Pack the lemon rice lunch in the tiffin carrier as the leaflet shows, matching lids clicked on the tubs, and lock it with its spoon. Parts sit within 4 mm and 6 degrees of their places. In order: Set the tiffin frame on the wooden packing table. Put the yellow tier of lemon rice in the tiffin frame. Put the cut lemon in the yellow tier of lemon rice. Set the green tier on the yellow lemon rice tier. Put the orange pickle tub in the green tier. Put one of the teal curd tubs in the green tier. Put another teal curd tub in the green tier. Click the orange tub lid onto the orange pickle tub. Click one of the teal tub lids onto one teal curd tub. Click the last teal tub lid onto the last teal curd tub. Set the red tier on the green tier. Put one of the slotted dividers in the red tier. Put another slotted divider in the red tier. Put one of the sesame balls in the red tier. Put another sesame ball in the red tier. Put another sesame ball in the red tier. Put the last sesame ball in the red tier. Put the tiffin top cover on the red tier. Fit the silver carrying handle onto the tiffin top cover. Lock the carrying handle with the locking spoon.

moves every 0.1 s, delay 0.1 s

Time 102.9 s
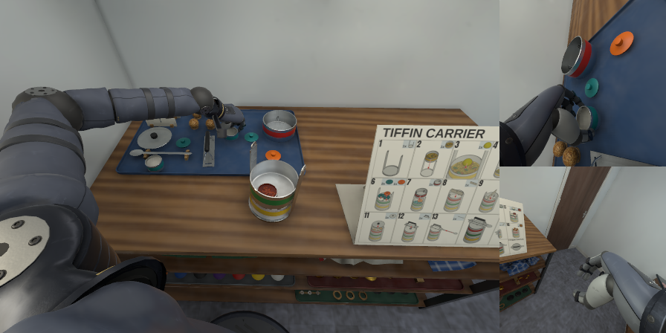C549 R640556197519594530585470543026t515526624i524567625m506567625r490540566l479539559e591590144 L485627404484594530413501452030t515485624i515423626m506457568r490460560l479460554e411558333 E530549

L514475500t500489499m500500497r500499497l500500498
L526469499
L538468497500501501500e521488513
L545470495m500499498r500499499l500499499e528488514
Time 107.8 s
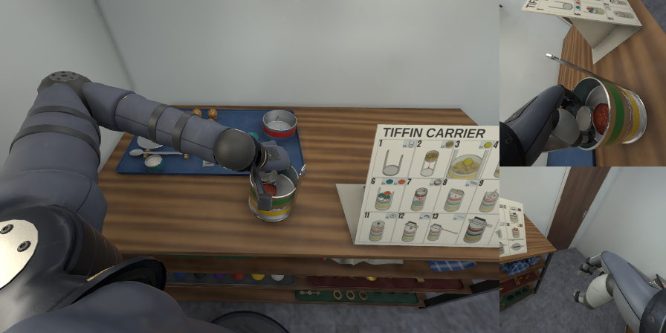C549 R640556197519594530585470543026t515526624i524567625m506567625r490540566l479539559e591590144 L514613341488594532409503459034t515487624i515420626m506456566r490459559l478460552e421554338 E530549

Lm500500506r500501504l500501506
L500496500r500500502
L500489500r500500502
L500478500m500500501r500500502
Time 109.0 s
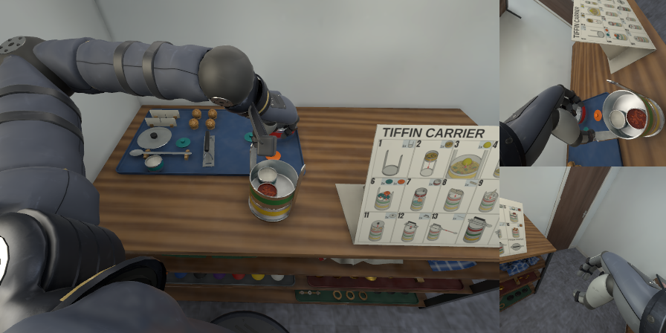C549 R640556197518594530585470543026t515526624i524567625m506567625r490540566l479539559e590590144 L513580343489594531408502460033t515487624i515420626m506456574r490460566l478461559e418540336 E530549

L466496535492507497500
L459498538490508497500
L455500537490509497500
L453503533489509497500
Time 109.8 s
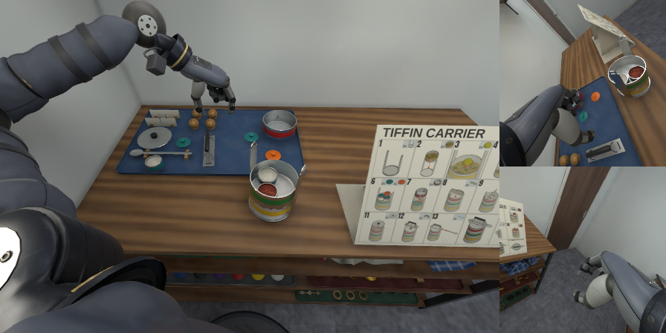C549 R640556197518594530585470543026t515526624i524567625m506567625r490540566l479539559e591590144 L478581369501600503401502483033t515487624i515420626m506456574r490460566l478461559e393550318 E530549

L447513515489510500500
L448516511489510500500
L449519507489510500500
L449522503489509501500
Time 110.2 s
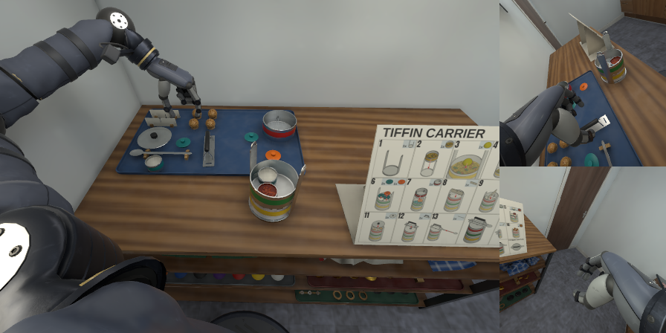C549 R640556197519594530585470543026t515526624i524567625m506567625r490540566l479539559e591590144 L455587374502599486400502497033t515487624i515420626m506456574r490460566l478461559e391551316 E530549

L451526500490508502500e502500503
L454531498491508502500
L458536495492508502500
L466540494493506502500
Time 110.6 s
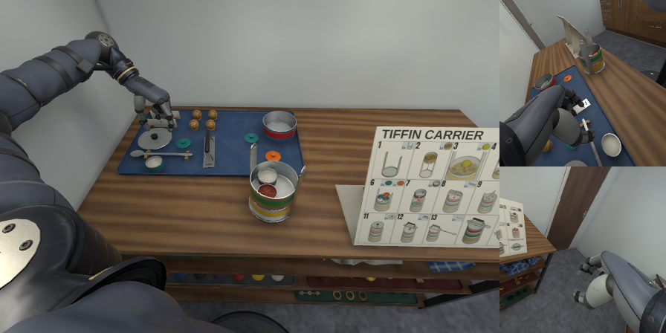C549 R640557197518594530585470543026t515526624i524567625m506567625r490540566l479539559e590591144 L434600373498596472400501509033t515487624i515420626m506456574r490460566l478461559e392553316 E530549

L475540494495504501500
L484536496498503501500
L492528498
L498518499
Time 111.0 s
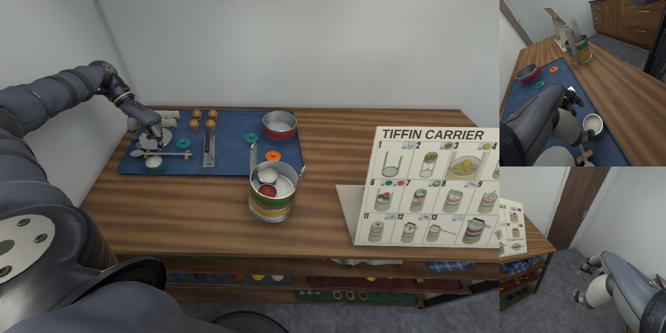C549 R640557197519594530585470543026t515526624i524567625m506567625r490540566l479539559e590591144 L424616370495594466401500515033t515487624i515420626m506456574r490460566l478461559e394556318 E530549

hold
hold
L500500500500500500500
L500500500
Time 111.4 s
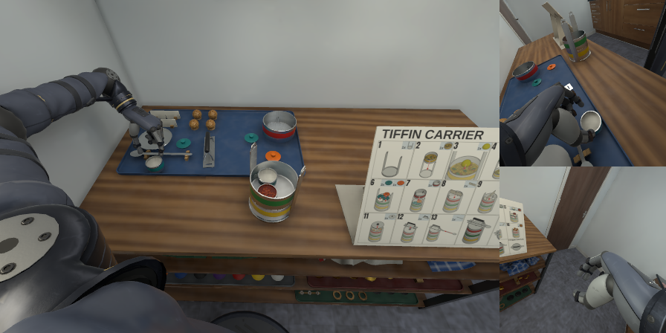C549 R640557197519594530585470543026t515526624i524567625m506567625r490540566l479539559e590591144 L424619370495594467401500515033t515487624i515420626m506456574r490460566l478461559e394557319 E530549

hold
hold
L500506500t500506500i500494500
L500514500
L501518499
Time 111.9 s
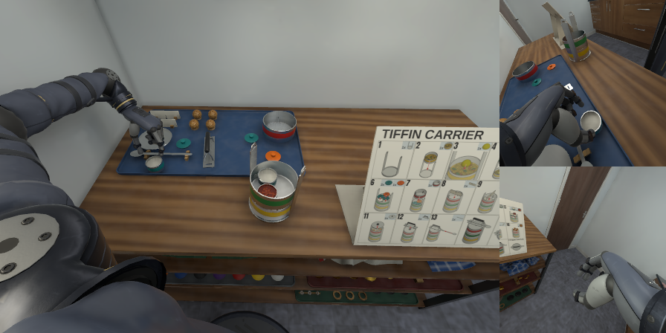C549 R640557197519594530585470543026t515526624i524567625m506567625r490540566l479539559e590591144 L424620370495594467401500515035t515487624i515419626m506456574r490460566l478461559e394557319 E530549

L501519500
L500516500
L500511500
L500505500
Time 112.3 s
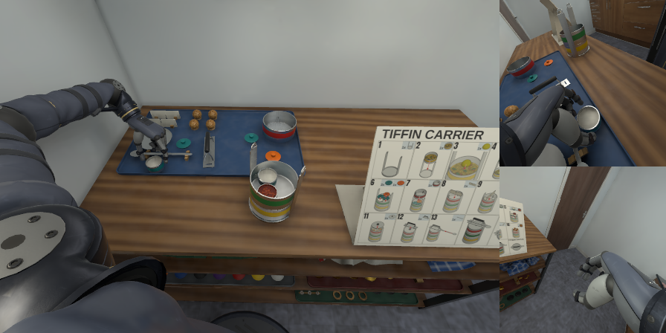C549 R640557197519594530585470543026t515526624i524567625m506567625r490540566l479539559e590591144 L424627370495594466401500515042t515492624i515414626m506456574r490460566l478461559e396559320 E530549

hold
hold
Lt500495500i500503500
Lt500494500i500504500
Lt500494500i500504500
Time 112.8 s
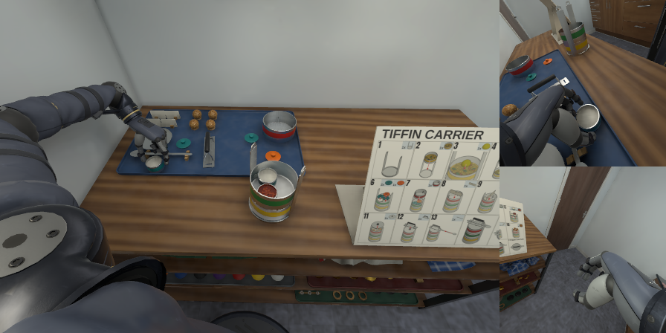C549 R640557197519594530585470543026t515526624i524567625m506567625r490540566l479539559e590591144 L424629370495594467401500515038t515489624i515416626m506456574r490460566l478461559e396560320 E530549

Lt500496500i500504500
Lt500497500i500505500
Lt500497500i500505500
Lt500497500i500505500
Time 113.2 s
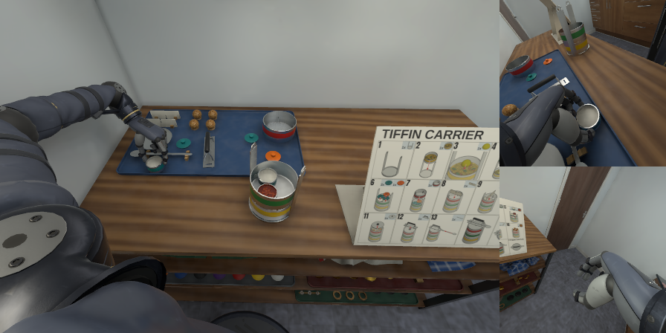C549 R640557197519594530585470543026t515526624i524567625m506567625r490540566l479539559e590591144 L424629370495594467401500515032t515486624i515421626m506456574r490460566l478461559e396560320 E530549

Lt500498500i500503500
Lt501493499i501506499m500500498r500500498l501499499
Lt501490499i501509499m500500497r500500497l501499497
Lm500500497
Lt501489499i501511499m500500497r500500497
L500500499m500500497r500500497l501500498
Lm500500497l501499498
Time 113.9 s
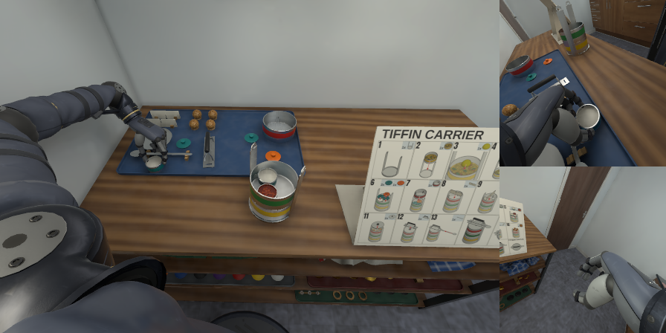C549 R640557197519594530585470543026t515526624i524567625m506567625r490540566l479539559e590591144 L424629370495594467401500515030t515484624i515422626m506456571r490460563l479460556e396560320 E530549

L500499500m500500497r500500497l500499498
L500493501m500500497l500500498
L503486502500499500500m500500497r500499497l500500498
L510477507500497500500
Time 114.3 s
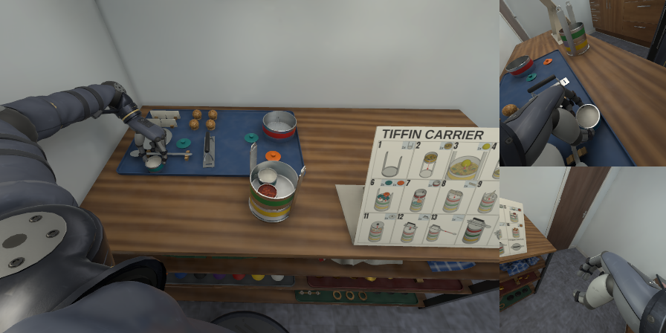C549 R640557197519594530585470543026t515526624i524567625m506567625r490540566l479539559e590591144 L424628370495594466401500515030t515484624i515422626m506456567r490460560l479460554e396559320 E530549

L518471513500494500500m500499497r500499498l500499498
L528468518500491500500
L535469520499488500500
L540472520499486500500r499499499l500499499
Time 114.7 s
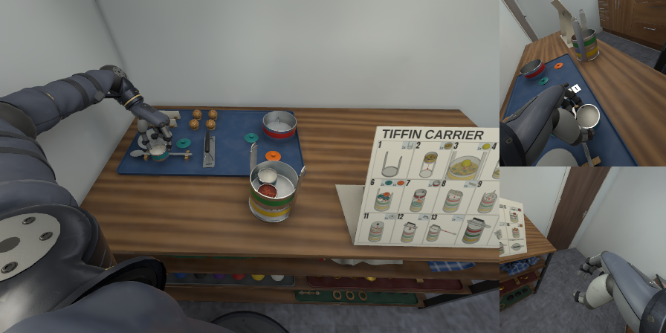C549 R640557197519594530585470543026t515526624i524567625m506567625r490540566l479539559e590591144 L432616375498594466400500507030t515484624i515422626m506456563r490459557l478459552e397558321 E530549

L542474518500485500500
L543475515501484500500
L543477512501484500500r500498499e503493504
L542479509500483500500e502492502
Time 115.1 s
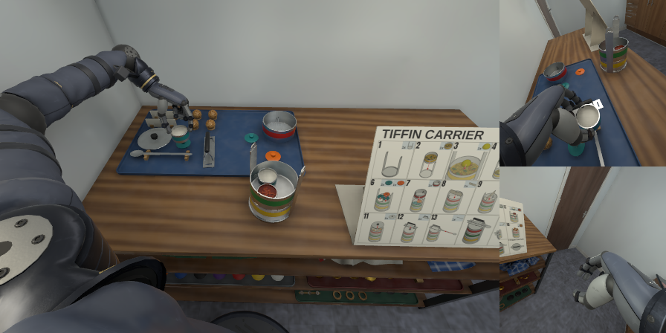C549 R640557197519594530585470543026t515526624i524567625m506567625r490540566l479539559e590591144 L449605383505594466401500485030t515484624i515422626m506455563r490458556l478458551e400556324 E530549

L541481506500483499500e501494502
L539483502500483499500e498495500
L538484499500483500500
L537484496500483500500
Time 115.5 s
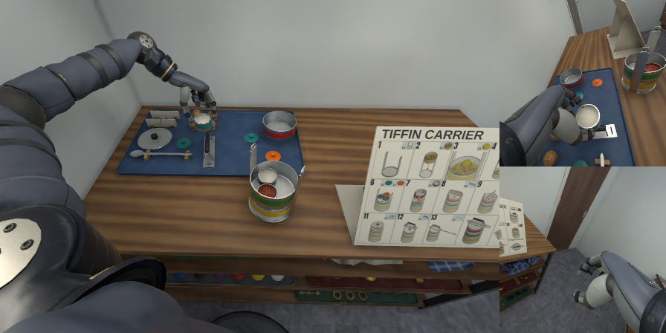C549 R640557197519594530585470543026t515526624i524567625m506567625r490540566l479539559e590591144 L468597386513594468408500461030t515484624i515422626m506455563r490457556l478458551e401553325 E530549

L537485493500483500500
L536486489500483499500
L535487486500483499500
L533489484500483500500
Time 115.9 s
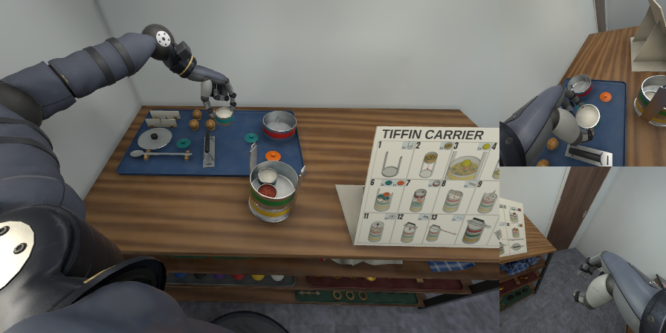C549 R640557197519594530585470543026t515526624i524567625m506567625r490540566l479539559e590591144 L484590383520594473420500440030t515484624i515422626m506455563r490457556l478458551e400552325 E530549

L532490481500483500500
L532491477500483500500
L531492474500483500500e507491505
L530493471500483500500
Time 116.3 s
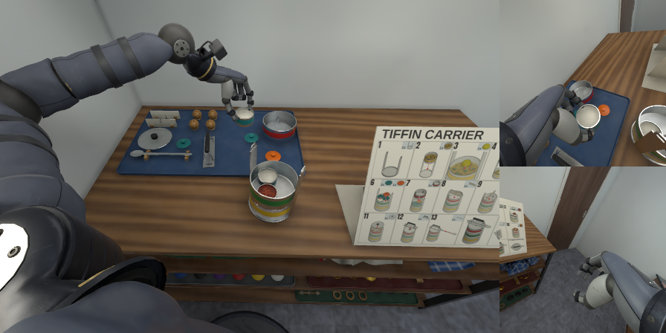C549 R640557197519594529585470543026t515526624i524567625m506567625r490540566l479539559e590591144 L500586374527594480440500420030t515484624i515422626m506455563r490457556l478458551e402549326 E530549

L528494468500483499500
L527496465499483499500
L526498462499483500500
L525501457499483500500
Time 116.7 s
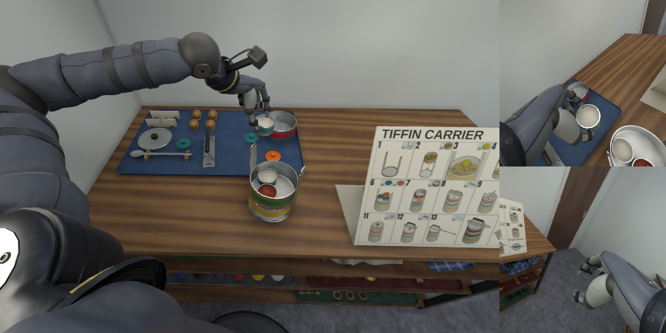C549 R640557197519594530585470543026t515526624i524567625m506567625r490540566l479539559e590591144 L511584362531594486459500409030t515484624i515422626m506455563r490457556l478458551e406547329 E530549

L523504454500483500500
L519509455500485500500e538491519
L515516459499487500500e541493517
L510522471499491500500
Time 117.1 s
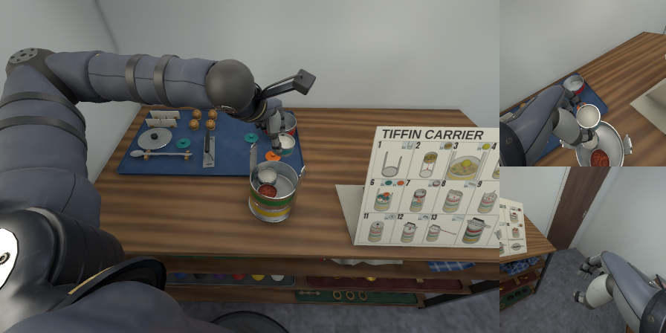C549 R640557197519594530585470543026t515526624i524567625m506567625r490540566l479539559e590591144 L521586341533594495484501401030t515484624i515422626m506455563r490457556l478458551e424543339 E530549

L505526484499495500500
L501525493
L499520498
L499511500
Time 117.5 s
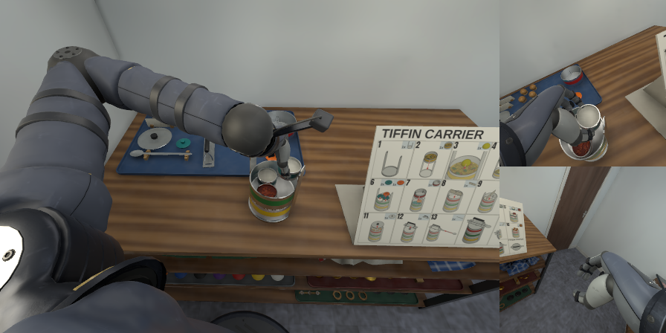C549 R640557197519594530585470543026t515526624i524567625m506567625r490540566l479539559e590590144 L523597335534594497490500400030t515484624i515422626m506455563r490457556l478458551e430547341 E530549

hold
hold
L500500500
hold
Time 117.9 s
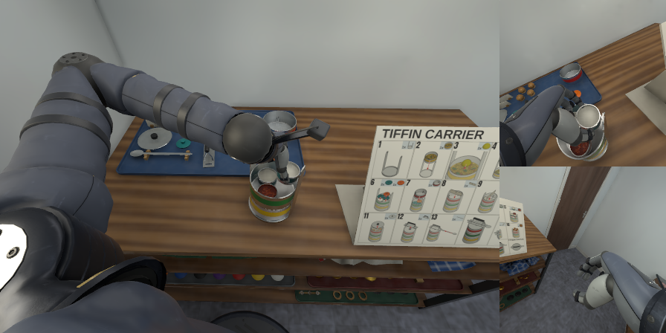C549 R640557197519594530585470543026t515526624i524567625m506567625r490540566l479539559e590590144 L523598335534594497490500400030t515484624i515422626m506455563r490457556l478458551e429548342 E530549

hold
hold
L499504500500500499500
L497509501500500497500
L498517501
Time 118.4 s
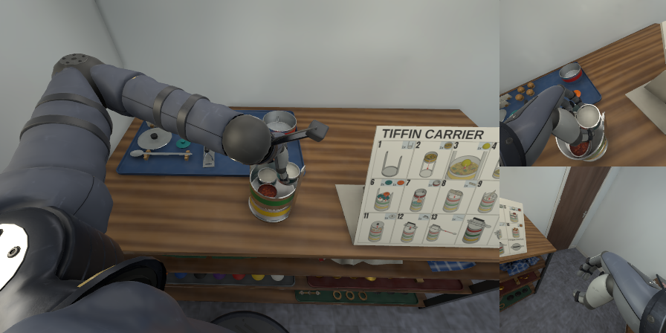C549 R640557197518594530585470543026t515526624i524567625m506567625r490540566l479539559e590590144 L523600335535593496490500400030t515484624i515422626m506455563r490457556l478458551e428549341 E530549

L500522500e501509501
L502525500
L501524500
L500519500
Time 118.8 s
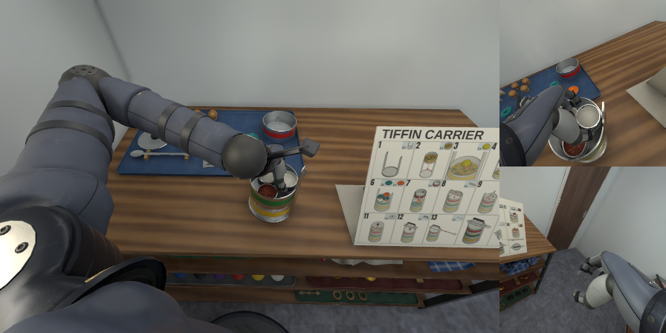C549 R640557197518594530585470543026t515526624i524567625m506567625r490540566l479539559e590591144 L523611335536593496490500400030t515484624i515422626m506455563r490457556l478458551e429555341 E530549

L499513500
hold
L500501500
hold
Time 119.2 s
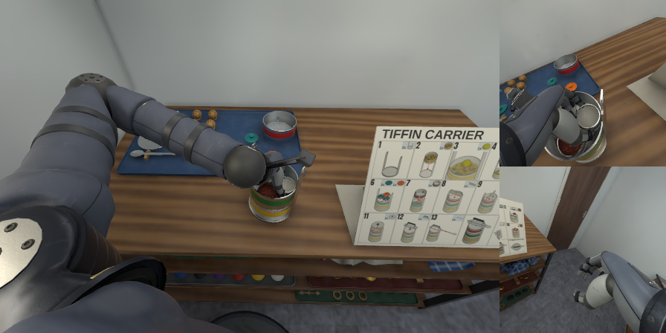C549 R640557197519594530585470543026t515526624i524567625m506567625r490540566l479539559e590591144 L523614335536593496490500400030t515484624i516422626m506455563r490457556l478458551e429557341 E530549

L500500500
Lt500492499i500508499
Lt500497500i500503500
Lt500501500i500499500
Lt500502500i500498500
Lt500502500i500498500
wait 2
Lm500501505r500501502l500501501
Lm500500506r500502506l501502505
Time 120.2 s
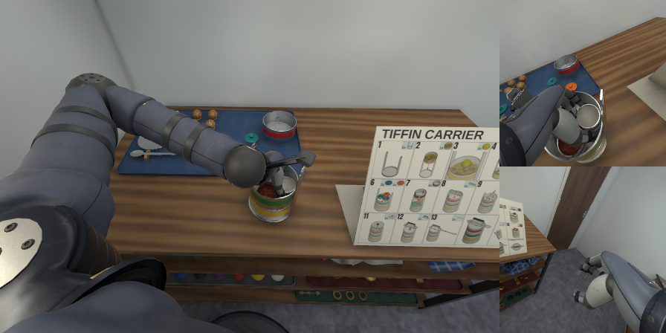C549 R640557197519594530585470543026t515526624i524567625m506567625r490540566l479539559e590591144 L523614335536593496490500400034t515487625i515420626m506455563r490457556l478458551e429557341 E530549

Lm500500507r500502504l500502504
Lm500500506r500502507l501502506
L500499500m500501505
L500494500r500501505l501500504
